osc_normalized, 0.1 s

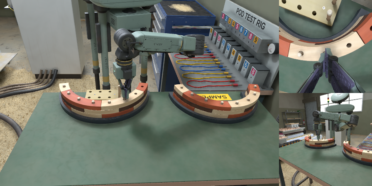R 545 -195 98, 1 -1 -100, 6 100 -1, 0. Base. Camera 1244 -490 636, -72 38 -58, 44 90 4

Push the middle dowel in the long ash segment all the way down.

[0.000, 0.001, -0.012, 0.000, 0.000, 0.000, 1.00, 0.000, 0.000, 0.000]
